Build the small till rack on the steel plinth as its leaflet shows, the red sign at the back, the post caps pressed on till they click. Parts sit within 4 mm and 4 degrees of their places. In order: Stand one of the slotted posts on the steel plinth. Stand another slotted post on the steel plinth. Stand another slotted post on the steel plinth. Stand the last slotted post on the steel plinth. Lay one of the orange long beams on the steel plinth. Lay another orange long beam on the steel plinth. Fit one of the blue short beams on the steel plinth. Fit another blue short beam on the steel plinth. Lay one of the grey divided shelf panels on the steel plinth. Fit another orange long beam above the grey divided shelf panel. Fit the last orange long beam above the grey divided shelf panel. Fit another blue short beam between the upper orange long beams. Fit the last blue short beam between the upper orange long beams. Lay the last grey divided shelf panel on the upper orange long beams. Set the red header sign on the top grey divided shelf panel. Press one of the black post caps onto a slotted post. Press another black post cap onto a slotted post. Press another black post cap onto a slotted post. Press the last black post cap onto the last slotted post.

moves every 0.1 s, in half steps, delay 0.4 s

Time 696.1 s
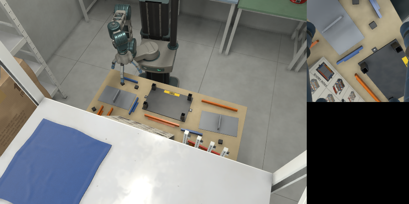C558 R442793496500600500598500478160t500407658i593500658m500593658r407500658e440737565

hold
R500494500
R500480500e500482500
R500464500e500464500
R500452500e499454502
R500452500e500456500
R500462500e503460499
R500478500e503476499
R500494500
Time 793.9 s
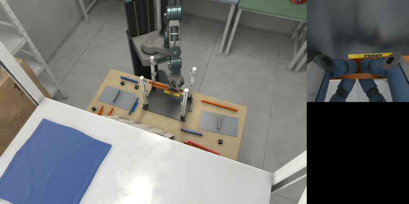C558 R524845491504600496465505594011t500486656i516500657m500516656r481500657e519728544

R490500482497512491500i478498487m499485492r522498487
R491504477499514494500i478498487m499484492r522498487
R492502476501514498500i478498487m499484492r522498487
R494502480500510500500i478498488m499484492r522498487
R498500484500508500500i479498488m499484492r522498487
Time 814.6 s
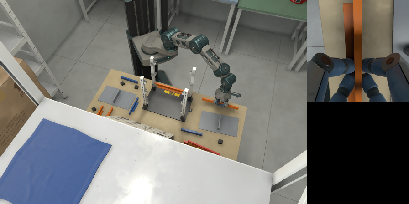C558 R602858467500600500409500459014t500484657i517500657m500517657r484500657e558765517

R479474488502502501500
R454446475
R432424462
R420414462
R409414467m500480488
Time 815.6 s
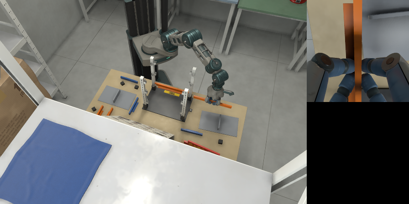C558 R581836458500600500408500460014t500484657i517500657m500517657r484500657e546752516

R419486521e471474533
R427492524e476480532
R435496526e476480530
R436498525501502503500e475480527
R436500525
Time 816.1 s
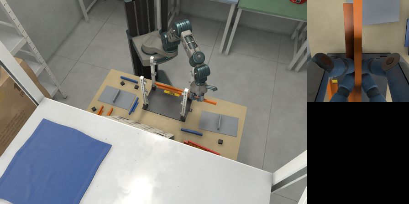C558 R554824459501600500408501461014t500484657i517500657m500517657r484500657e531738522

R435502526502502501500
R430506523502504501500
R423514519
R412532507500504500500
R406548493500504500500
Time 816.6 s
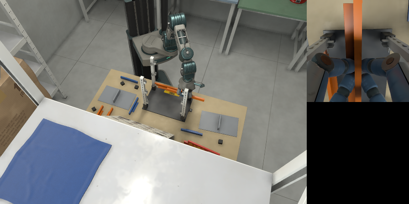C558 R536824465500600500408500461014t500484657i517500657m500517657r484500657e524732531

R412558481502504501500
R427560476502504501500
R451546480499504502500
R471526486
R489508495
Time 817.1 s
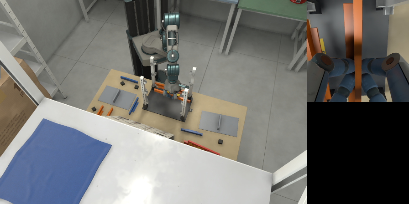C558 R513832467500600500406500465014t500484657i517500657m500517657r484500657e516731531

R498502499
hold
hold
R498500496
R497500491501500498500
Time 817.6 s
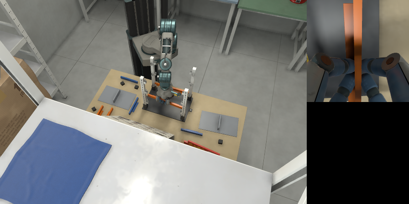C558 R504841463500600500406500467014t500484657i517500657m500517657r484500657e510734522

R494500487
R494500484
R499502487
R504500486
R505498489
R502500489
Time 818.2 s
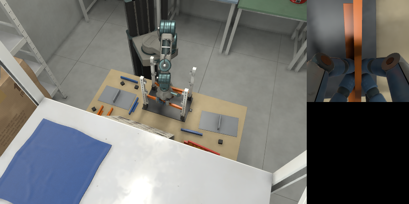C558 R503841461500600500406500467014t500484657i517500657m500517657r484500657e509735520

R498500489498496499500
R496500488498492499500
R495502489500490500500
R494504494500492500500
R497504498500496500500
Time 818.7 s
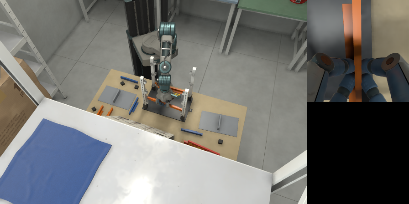C558 R503841458500600501406500466014t500484657i517500657m500517657r484500657e509736518

R497506501
R500512500t500512494i479499488r521499488
R500518500i479499488r521499488
R499518502i479499488r521499488
R499516502i479499488r520499488
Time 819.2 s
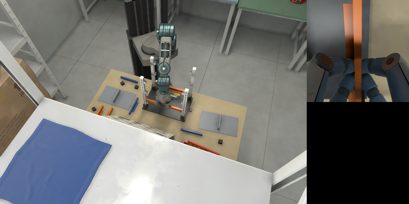C558 R502842456500600500408501460014t500484657i517500657m500517657r484500657e508737516

R500510500i479499488r521499488
R500506500i479499488r521499488
Ri479499488r520499488
R499502502i479499488r520499488
Ri479499488r520499488
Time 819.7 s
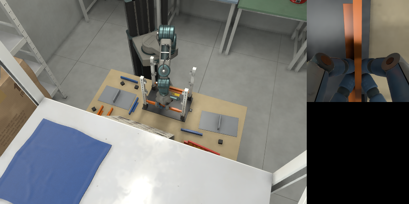C558 R502847456500600500408500460014t500484657i517500657m500517657r484500657e508738514

Ri479499488r520499488
Rt500509496i484499492m500485492r516499492
Rt500503499i495500498m500495498r505500498
R500500500t500499500i501500500m500501500r499500500
Rt500497500i503500500m500503500r497500500
R500496500t500495500i505500500m500505500r495500500
R500484500t500487500i512500500m500512500r487500500
R498470499t500487500i513500499m500513500r486500499
R491460485t500492500i508500500m500507500r491500500
R481456466499500497500t500499500i502500500r497500500
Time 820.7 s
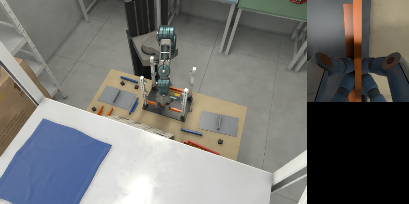C558 R502847456500600500408500460018t500482657i519500658m500519657r482500658e508738514

R463460440498500496500m500499500
R442468424497500493500r501500500
R412484430498502492500
R387498450497502491500
R375502480494500491500e423518478
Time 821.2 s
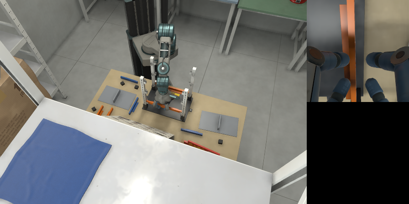C558 R500839453501600500408501460042t500469657i531500657m500531657r469500657e506737515

R370502508496500492500
R374504535497502493500
R380512555497502493500
R400522575496502495500
R421530594498502496500
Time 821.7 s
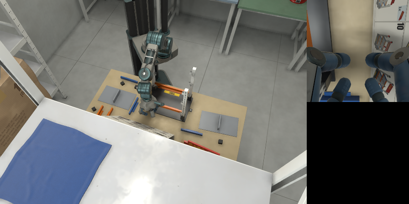C558 R476835438508600497408506461040t500471657i529500657m500530657r470500657e489742504

R438538605499502494500
R451544604497500493500
R468536585497500491500
R483524558497502491500
R491512528
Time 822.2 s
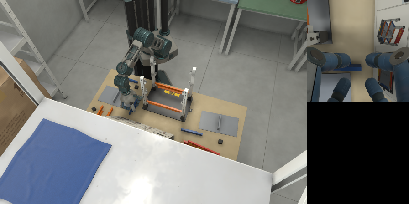C558 R447839455513599494408510462040t500471657i529500657m500530657r470500657e474740510

R496504509499500497500
hold
hold
R511518495t500504500i496500500m500496500r504500500
R521536490t500503499i494500498m500495498r506500498
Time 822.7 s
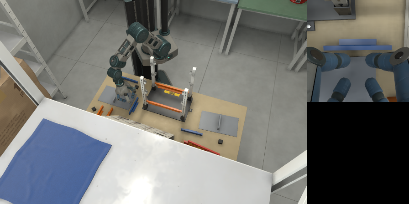C558 R439847474520598491409515462040t500471657i529500657m500530657r470500657e466738518

R529550485t500503500i497500500m500496500r504500500
R530556487t500503499i493500498m500494498r507500498
R523552491t500501501i500500501m500499501r500500501
R513540494t500503499i493500498m500494498r506500498
R507528497t500498501i502500501m500502501r498500501e498520492
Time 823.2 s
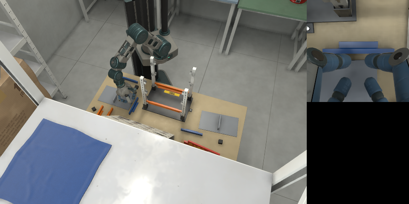C558 R441851473521597491409516462035t500473657i527500657m500527657r473500657e465740516

R504518498t500499501m500502501r498500501
R503508499
Ri503500501
hold
R500500500
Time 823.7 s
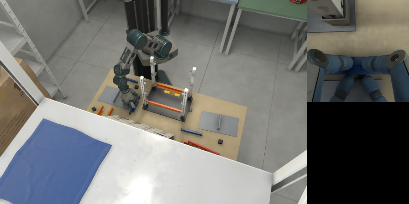C558 R446863471521597491409516462027t500476656i521500656m500522656r478500656e464746511

Rt500506499i495500500m500496500r505500500
Rt500506500
Rm500495500
Rt500505500i495500500m500495500r505500500
Rt500506500i495500500m500496500r505500500
Rt500501500i495500500m500495500r501500500
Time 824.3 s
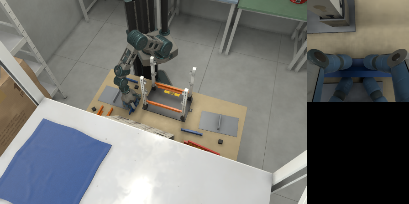C558 R447864470521597491409516462030t500475658i525500658m500525657r476500657e464746511

Rt500503498i496500498m500496498r505500498
Rt500508495i489500493m500488493r513500493
Rt500514493i482500489m500481489r521500489
Rt500513493i481500489m500480489r521500488
R500498500
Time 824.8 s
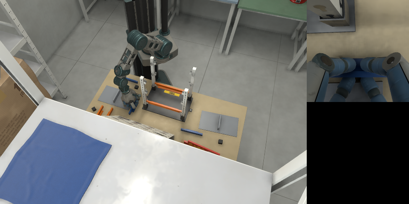C558 R447864470521597491409516462018t500482658i518500658m500520658r480500658e464746511

R500492500
R500482500
R500474500
R500470500500498500500
R500474500
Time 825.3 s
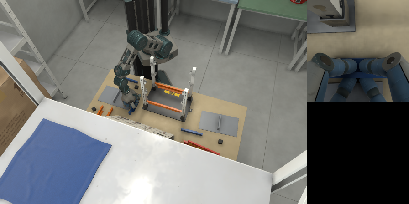C558 R447864470521597491409516462014t500484656i516500656m500517656r483500657e464746511

R498482499
R500490500
hold
R500500500
hold
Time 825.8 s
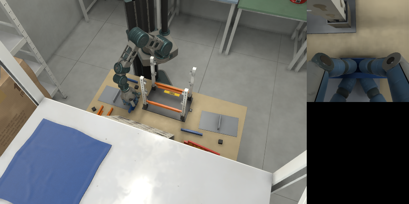C558 R447858470521597491409516461014t500484656i516500656m500517656r483500657e467743513

hold
hold
R495492508502500501500
R491482518502500504500
R488470533502498504500
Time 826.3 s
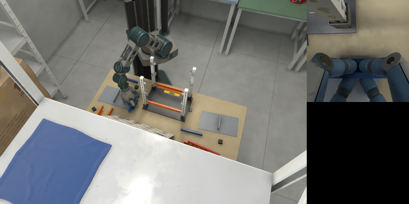C558 R447857470521597491409516461014t500484656i516500656m500517656r483500657e467743514

R492460545502494504500
R508450553503492507500
R534446558503488507500
R564456559504488508500
R585470553505488511500i483500491m499481489r520500488
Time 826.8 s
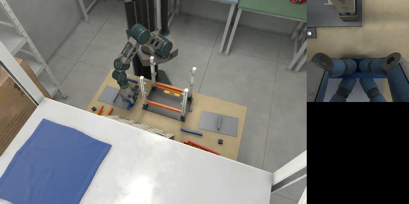C558 R445852476519598493409514460014t500484656i516500656m500517656r483500657e469740517

R591482536505490511500
R585490520504492508500
R561496506503494507500m499481489
R535498501502496504500t500511495m499481490
R516498501m499481489
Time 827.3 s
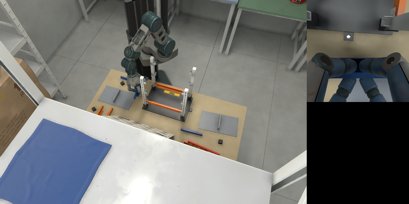C558 R458841490511599496413508452014t500484656i516500656m500517656r483500657e487730530

Rm499481489
Rm499481489
Rm499481489
R501500498m498481489
R504502498m498481489
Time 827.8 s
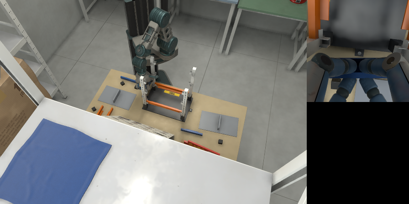C558 R470840492507600498414505449014t500484656i516500656m500517656r483500657e498728536

R509502497m498481489
R513500494m498481489
R514500493m498481489
R511500491m498481489
R507500490i483501491m498481489
R507500490i483501491m498481489
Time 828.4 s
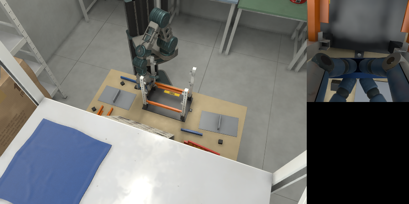C558 R471841491507600498414505449014t500484657i516500656m500517656r483500657e498728536

R508500491i483501491m498481489r521501488
R513500492498506499500m498481489
R514500493498514499500m498481489r520501488
R513502494500516500500i484501491m498481489
R512504496500514500500i484501491m498481489
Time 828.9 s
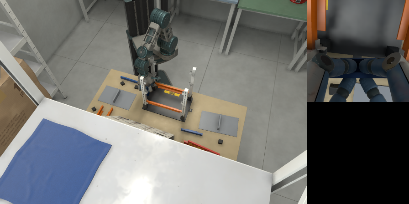C558 R474841489507600499414505449014t500484657i516500656m500517656r483500657e499728535

R508506498500508500500m498481489
R502508501m498481489
R499512502m498481489
R499516502m498481489
R500518500m498481489
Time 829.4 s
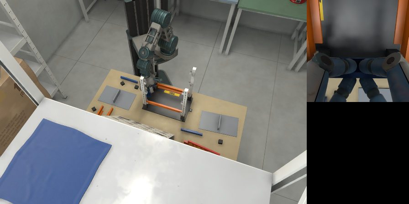C558 R477842488507600498409506459014t500484657i516500656m500517656r483500656e500728535

R500516500m498481489
R500512500m498481489
R500506500m498481489
R500502500m498481489
Rm498481489
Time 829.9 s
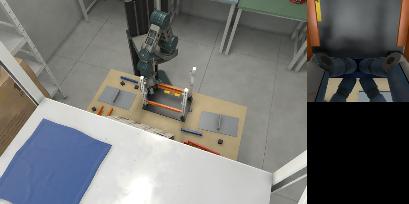C558 R477846488507600498409506459014t500484657i516500656m500517656r483500656e499729533

Rm498482490
Rm498482490
Rt500509496i488500494m498486493r515500492
Rt500503499i496500498m499495498r505500498
R500500500t500499500i501500500m500501500r499500500
Rt500497500i503500500m500503500r497500500
R500496500t500495500i505500500m500505500r495500500
R500484500t500486500i513500500m500513500r487500500
R500470500t500485500i515500500m500515500r486500500
R499456502500502500500t500491500i509500500m500508500r492500500
R496442502500506500500t500498501i503500501m500502501
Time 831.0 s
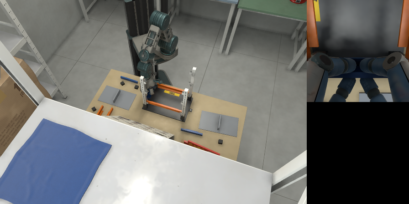C558 R477847488507600498409506459017t500482657i518500657m500519657r481500657e498729532

R491432506500512500500
R481430514500518500500
R469444522502526501500
R459464530502532501500
R454480534502540501500
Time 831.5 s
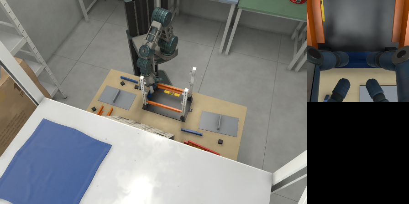C558 R477837488507600497408505461044t500468657i531500657m500532657r469500657e502727538

R453490539503546502500
R453494543503552502500
R451500549503558502500
R440512559503560502500
R433526566505560503500
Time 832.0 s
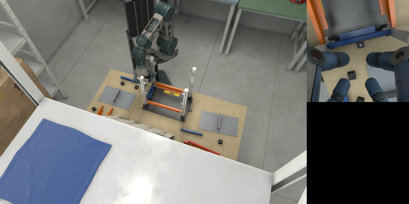C558 R468824494505600496401504486042t500469658i531500658m500530658r469500657e506725546

R428538573506556502500
R431550576504550501500
R441558579503550502500
R453560579503554502500
R468556577503558502500e451508499
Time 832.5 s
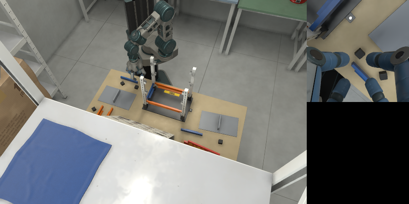C558 R453826509501600497408502539042t500469658i531500658m500530658r469500657e504725546

R481550569502560501500
R494532546502550501500
R497516522502534501500
R500506507502516501500
hold
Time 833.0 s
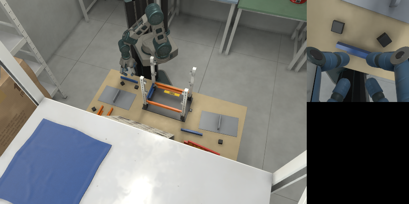C558 R439841530501600500438501579042t500469658i531500658m500530658r469500657e489726542

hold
hold
R497520491
R492540480e463518495
R487556472
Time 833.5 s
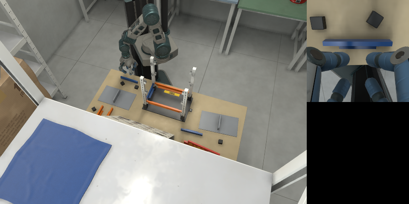C558 R438846537500600500462500593042t500469658i531500658m500530658r469500657e485727542

R490560472
R492554480499502502500
R497544493
R502530501
R502520501
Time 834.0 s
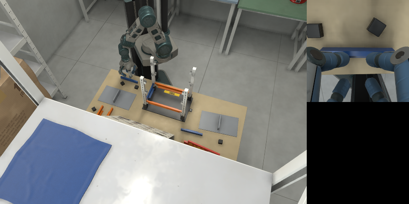C558 R436853533500600501462500592042t500469658i531500658m500530658r469500657e478730541

R500510500
hold
R500500500
hold
Rt500506500i495500500m500495500r504500501
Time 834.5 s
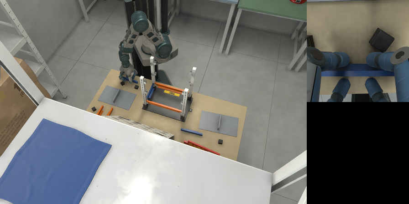C558 R435864531500600500463500593042t500469658i531500658m500530658r469500657e468735538

hold
Rt500506500i495500500m500495500
Rt500507500i495500500m500494500r505500500
Rt500506500i495500500m500495500r506500500
Rt500507500i495500500m500495500r506500500
Rt500507499i495500500m500494500r506500500
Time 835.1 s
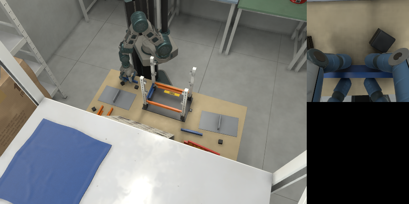C558 R435865531500600500462500593033t500474658i527500658m500527658r472500658e468735538

Rt500507500i495500500m500495500r506500500
Rt500502500i495500500m500499500r506500500
Rt500500499i494500500r501500499
Rt500506497i495500498m500493497r507500497
Rt500512494i488500493m500484492r514500492
